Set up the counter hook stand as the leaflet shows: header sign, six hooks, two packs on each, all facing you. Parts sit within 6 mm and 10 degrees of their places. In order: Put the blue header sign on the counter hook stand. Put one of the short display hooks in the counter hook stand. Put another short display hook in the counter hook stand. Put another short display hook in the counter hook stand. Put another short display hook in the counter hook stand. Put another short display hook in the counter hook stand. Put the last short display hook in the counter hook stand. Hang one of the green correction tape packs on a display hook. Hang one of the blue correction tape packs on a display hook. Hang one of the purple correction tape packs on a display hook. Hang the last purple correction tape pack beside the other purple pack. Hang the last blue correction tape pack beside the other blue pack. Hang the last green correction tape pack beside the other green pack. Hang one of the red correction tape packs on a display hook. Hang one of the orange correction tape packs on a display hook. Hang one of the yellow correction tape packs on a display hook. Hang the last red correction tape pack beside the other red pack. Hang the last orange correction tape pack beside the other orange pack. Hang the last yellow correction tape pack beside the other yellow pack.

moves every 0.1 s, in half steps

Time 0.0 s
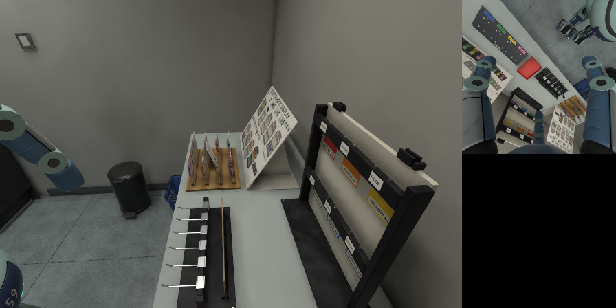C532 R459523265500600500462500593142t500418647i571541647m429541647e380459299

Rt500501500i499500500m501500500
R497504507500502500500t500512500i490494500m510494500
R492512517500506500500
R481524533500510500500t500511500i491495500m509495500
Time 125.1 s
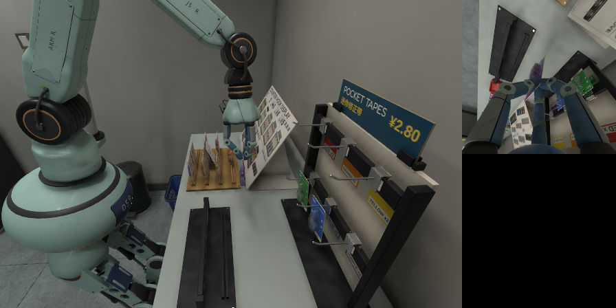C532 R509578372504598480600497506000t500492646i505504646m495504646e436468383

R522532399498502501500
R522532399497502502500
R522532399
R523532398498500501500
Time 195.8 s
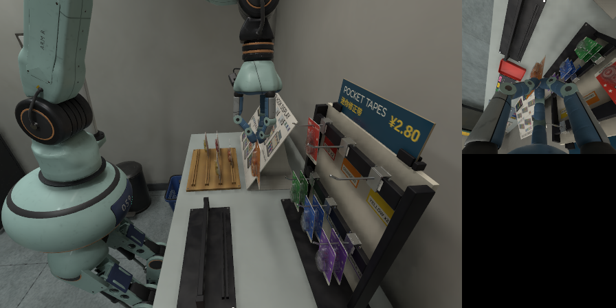C532 R515553354501598479600500505000t500492647i506504646m495504646e435468378

R568496476497500499500
R555498494
R539500502
R520500502
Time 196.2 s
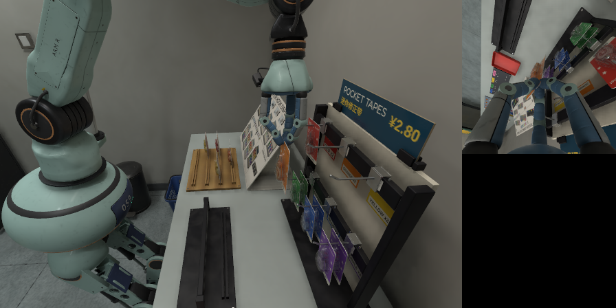C532 R528552349501598479600500504000t500492647i506504646m495504646e445474376

hold
hold
hold
R513496501499500503500
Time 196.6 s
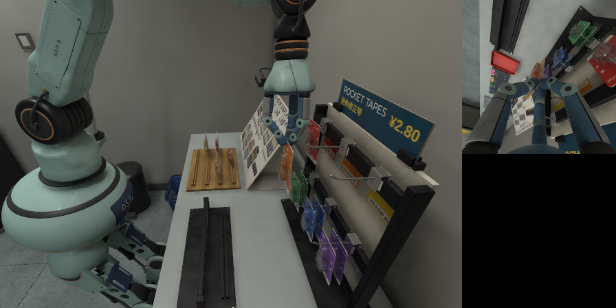C532 R530552349501598478600500504000t500492647i506504646m495504646e446475376

R527492505499502506500
R536490505500502507500
R541490505500502507500
R533498503
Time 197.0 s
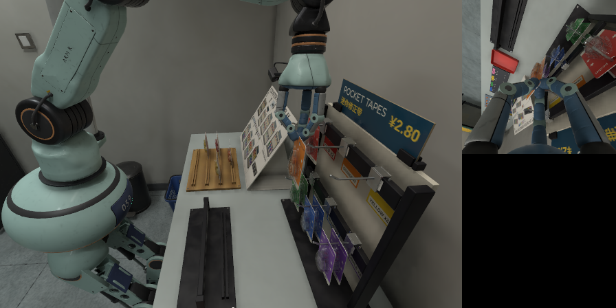C532 R537550350496598478600505503000t500492647i506504646m495504646e454482375

R521508503
R515510502501500497500
R515510502
R515510502501500494500
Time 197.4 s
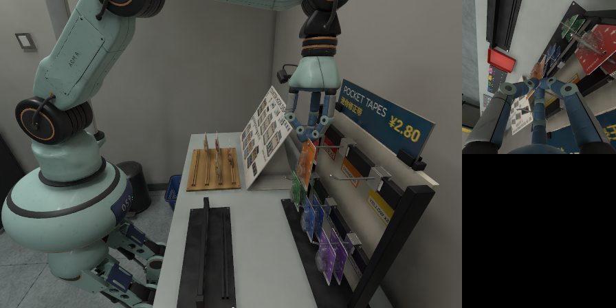C532 R541551350497598478600504503000t500492647i506504646m495504646e458486375

R517508501500500493500
R514504500501500490500
R513502501501500490500
R512500500501500487500
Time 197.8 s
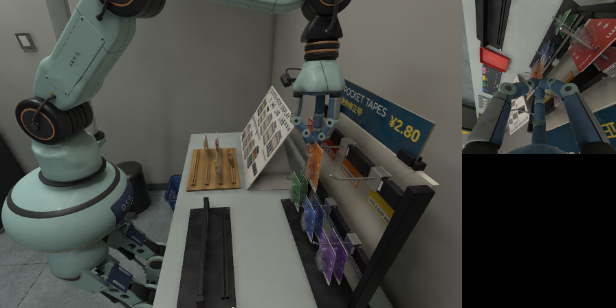C532 R545553350503598479600498503000t500492647i506504646m495504646e458485375

R510502501501500487500
R510502501501500487500
R513500501501498487500
R513500501500498488500
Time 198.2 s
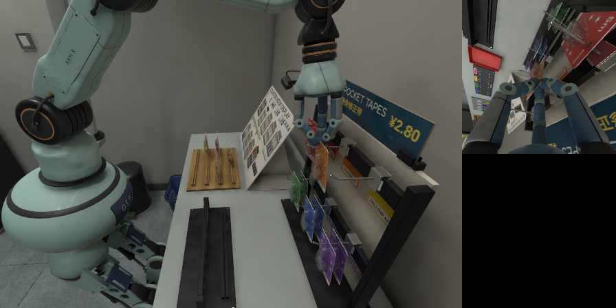C532 R547553351512597480599488503000t500492647i506504646m495504646e455483375

R513500501500500488500
R511502503501500487500
R510500501501500487500
R512500500501500487500
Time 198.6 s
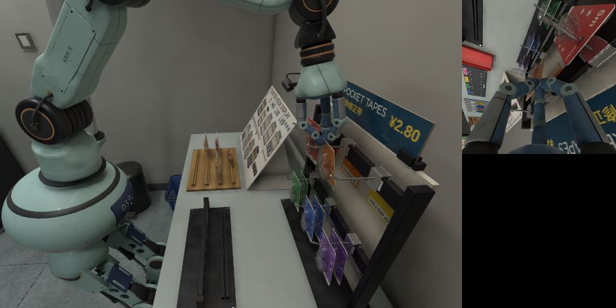C532 R550553351521596480598479503000t500492647i506504646m495504646e453481375

R512502500501500487500
R510502501501500490500
R508500502502500492500
R506500501501500494500
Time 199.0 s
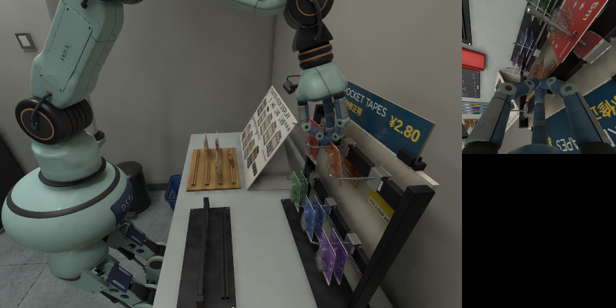C532 R553553351528594481596472503000t500492647i506504646m495504646e451479375

hold
R502502499
hold
Rt500500498i502500500m501498498
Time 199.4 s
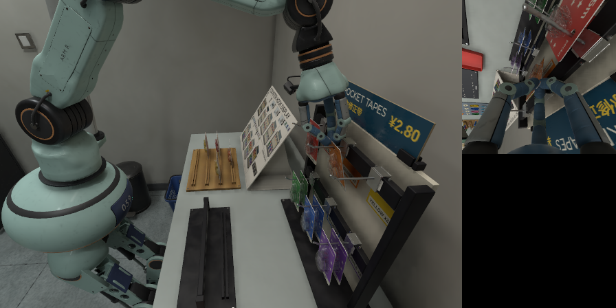C532 R553553351529594481596471503000t500492647i506504646m495504646e451479375

Rt500495499i504502501m495501500
Rt500495499
Rt500494499m495500500
Rt500494500m494500500
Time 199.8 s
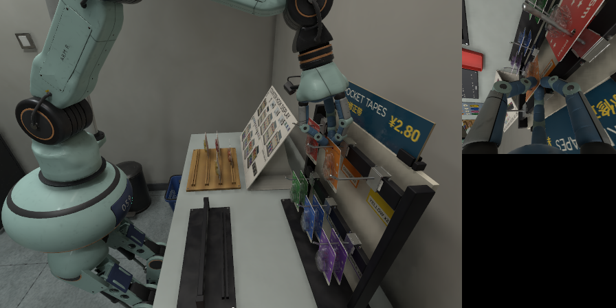C532 R553553351529594481596471503006t500487646i509506647m492505646e451479375

Rt500497501m497501501
Rm500501501
Rt500501501
Rm502500500
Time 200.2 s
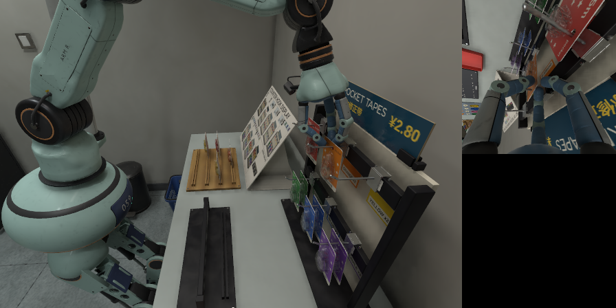C532 R553553351529594481596471503011t500484646i510506647m489506647e451479375

Rt500501500
hold
hold
R499488506
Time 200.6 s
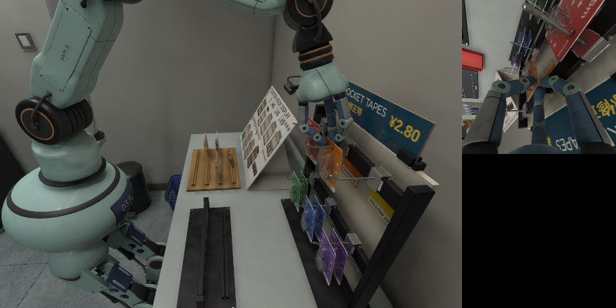C532 R553553351529594481596471503010t500484647i510506647m490506647e451479375

R498478508
R497476511
R498478508
R496486505
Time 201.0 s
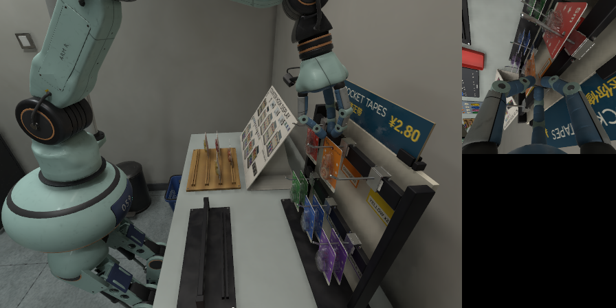C532 R553549353529594481596471503010t500484647i510506647m490506647e450478376

R487496501499500503500
R465498496498498508500
R442498494499498513500
R416496494499498517500
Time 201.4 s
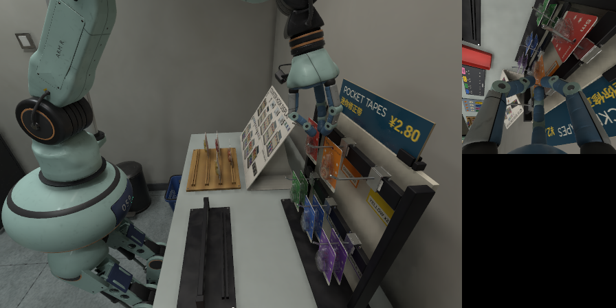C532 R547548352526595480597475504010t500484647i510506647m490506647e446475376

R400498495497496521500
R397502508497496521500
R403510530497498518500
R422520561499500513500
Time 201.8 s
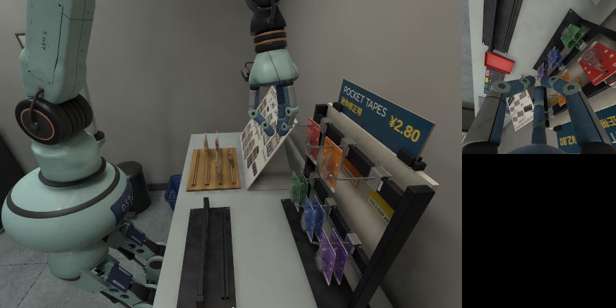C532 R523549355512597479599489507010t500484647i510506647m490506647e433467379

R442528584
R453530594502500503500
R455532594
R456532596
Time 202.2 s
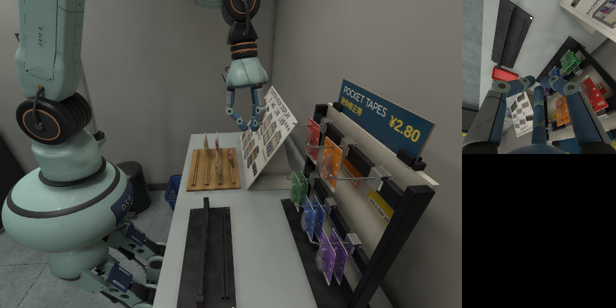C532 R513554372510597479599491507010t500484647i510506647m490506647e426463384

R457532598
R456532596
R456534596
R458532595
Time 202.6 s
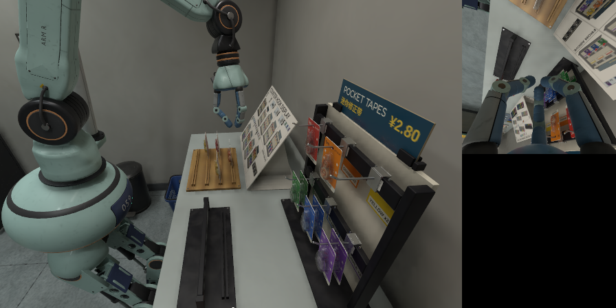C532 R503563395510597479599492507010t500484647i510506647m490506647e423462388

R456532596
R456532596
R455534594
R456534596
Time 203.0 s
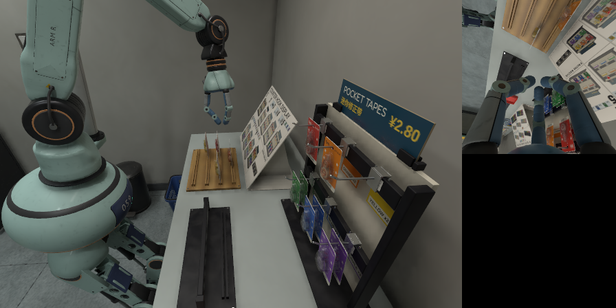C532 R494569414509597479599492507010t500484647i510506647m490506647e423463394

R455534597
R456532596503500501500
R456532596
R456534596
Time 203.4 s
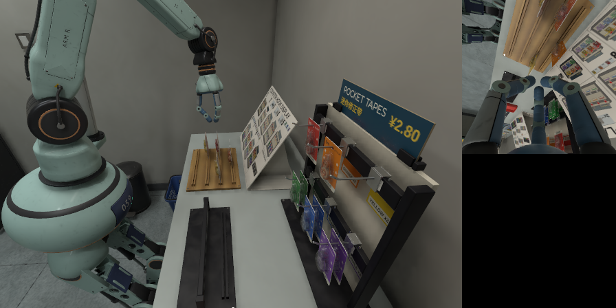C532 R484577437510597479599492507010t500484647i510506647m490506647e426466403

R458534595
R456534596
R458534590
R465546576
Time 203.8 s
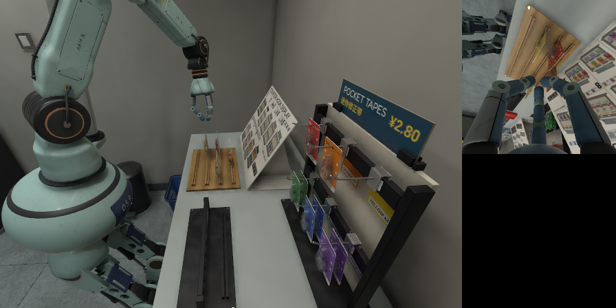C532 R475584458509597479599492506010t500484647i510506647m490506647e428471416

R474556556
R486550530
R495538510
R498520501
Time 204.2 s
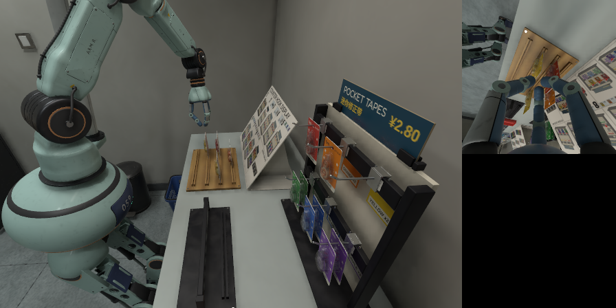C532 R471595466509597479599492506010t500484647i510506647m490506647e430477424

hold
R502500499
hold
R502502499t500499500i505502500m496503500
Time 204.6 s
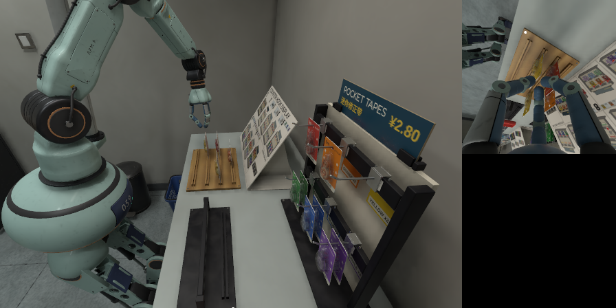C532 R471595466509598480599492506010t500484647i510506647m490506647e431477424

R503510498
R505520497
R505526497501500502500t500499500
R506528494
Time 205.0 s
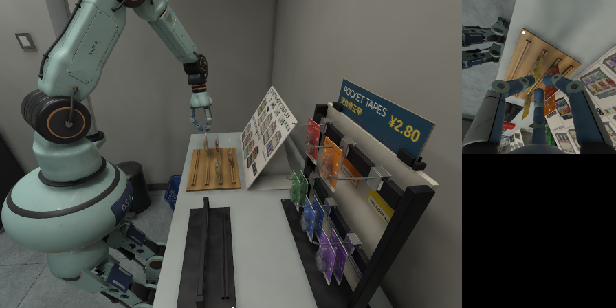C532 R472600465508598480600493506017t500483647i515508647m486509647e432479426

R503526493m499500500
R502520496
R502510499
hold
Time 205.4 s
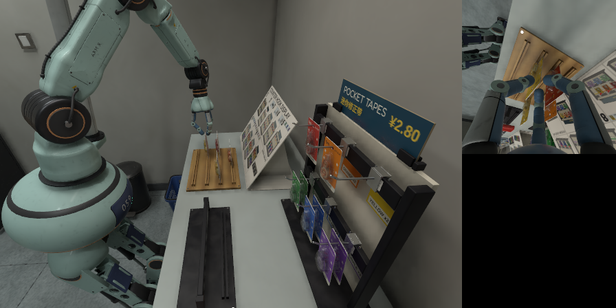C532 R473603464508598480600493506018t500483647i515508647m485509647e434481427

hold
Rt500505500i495497500m505497500
hold
Rt500505500i495497500
Rt500505500i494497499m505497499
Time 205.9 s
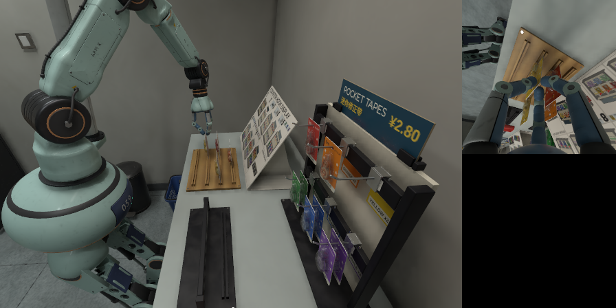C532 R473603464509598480600493506008t500488647i510506647m490506647e434481427

Rt500505500i494497499m505497499
Rt500505500m505497500
Rt500500499i500499500m504497500
Rt500504498i496497498m503498498
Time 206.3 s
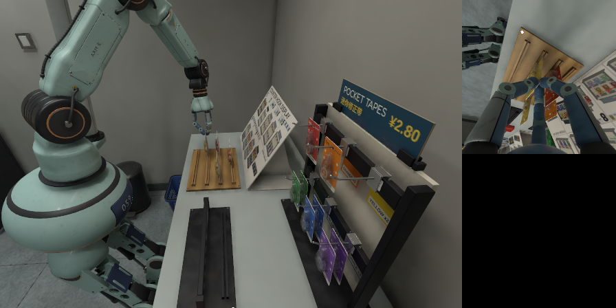C532 R473603465509598480600493506002t500490648i507505647m493505648e434480427

Rt500510495i489493493m510494493
Rt500516492i482489488m515490488
Rt500516491i481488486m518489487
R497490499
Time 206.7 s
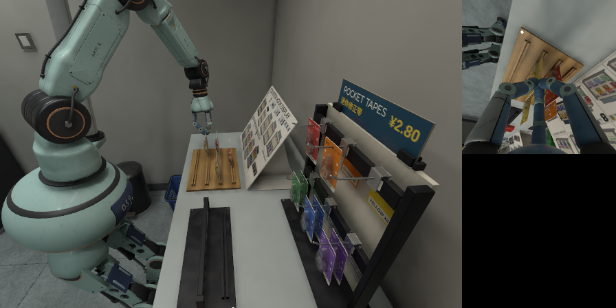C532 R473603464508598480600493506000t500492646i505504646m494504646e434481427

R497476499
R500458500
R500440500m517489487
R500418500
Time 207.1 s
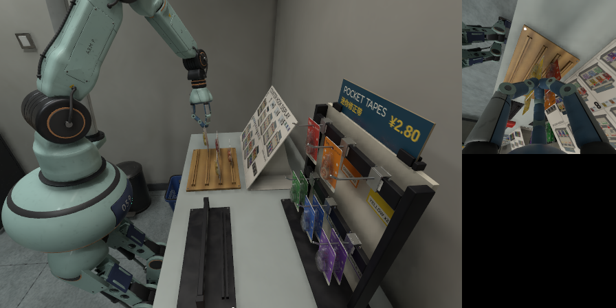C532 R472592464509598480600493507000t500492646i505504646m494504646e431476423

R498402501
R500398500
R503406493498502501500
R511428469
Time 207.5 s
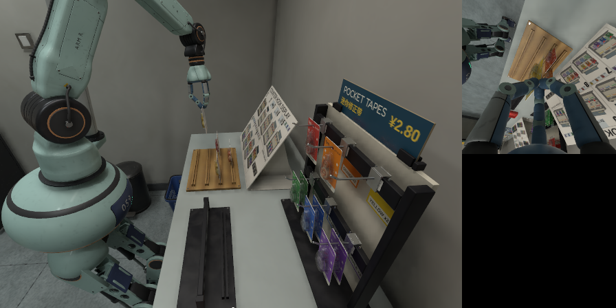C532 R473571463508598480600493506000t500492646i505504646m494504646e425469415

R520452442
R527472419498500501500
R533484406
R535488402499500503500
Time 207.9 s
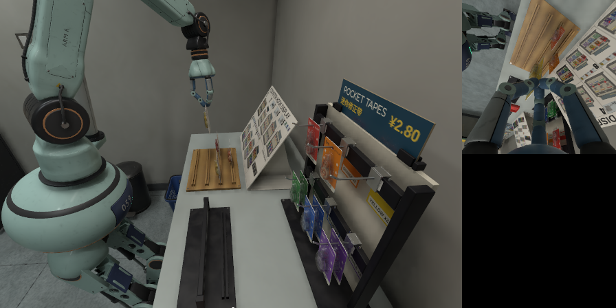C532 R478566448508598480600493506000t500492646i505504646m494504646e422465404

R536488399
R535488398498500501500
R535488398497500502500
R535488398
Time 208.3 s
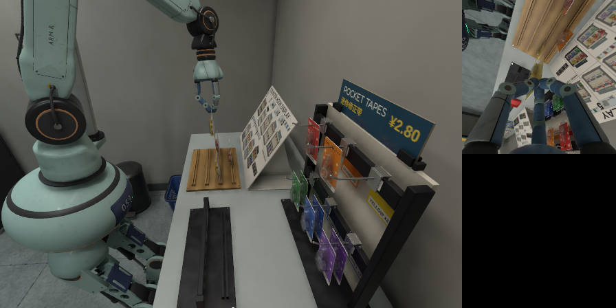C532 R485563426506598480600495506000t500492646i505504646m494504646e419462394

R536490399
R536490399
R535488398498502501500
R535488398
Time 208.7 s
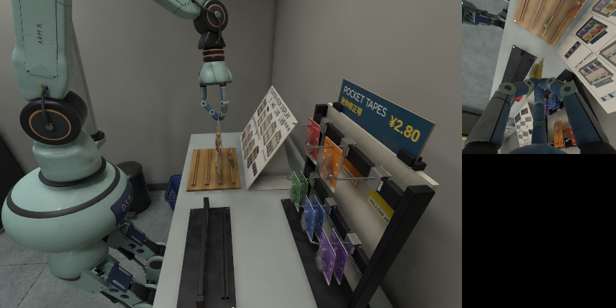C532 R493561401505598481600496505000t500492646i505504646m494504646e417460388

R535490398497500502500
R537490397
R538488398
R535488398
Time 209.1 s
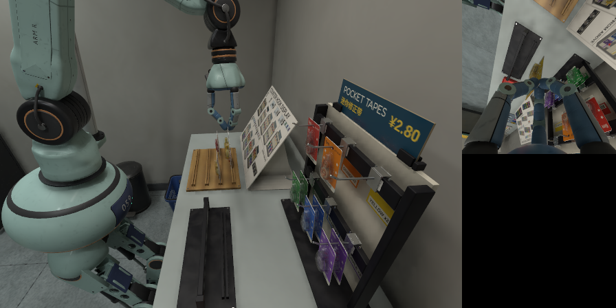C532 R499558381504598480600497506000t500492646i505504646m494504646e419461385

R535490398498500501500
R536490399
R536490399497502502500
R536490399
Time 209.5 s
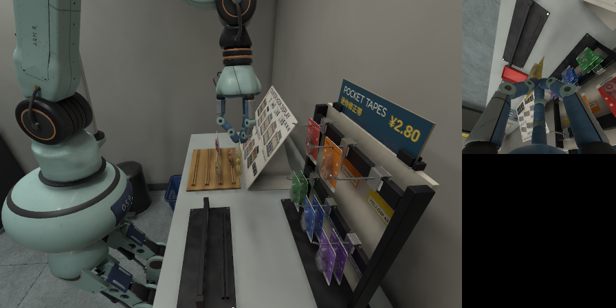C532 R507556356502598480600499505000t500492646i505504646m494504646e425463380

R537490397
R535490398498500501500
R536490399
R540490406
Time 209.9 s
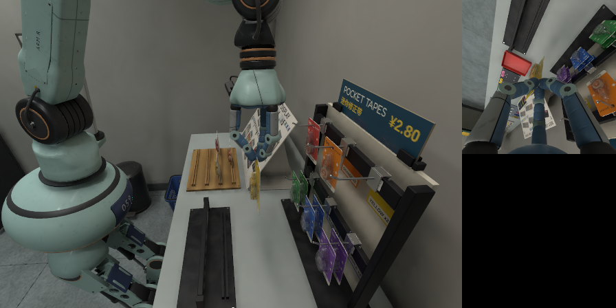C532 R515553334501598480600500505000t500492646i505504646m494504646e434467373

R547490414
R557494440498500501500
R564498467
R556500488497500499500
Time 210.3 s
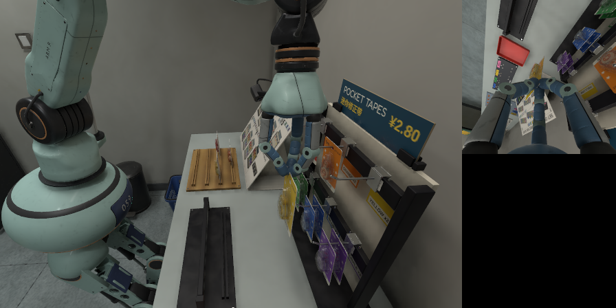C532 R525552323500598480600501505000t500492646i505504646m494504646e446476366

R539500499
R520500502
hold
hold
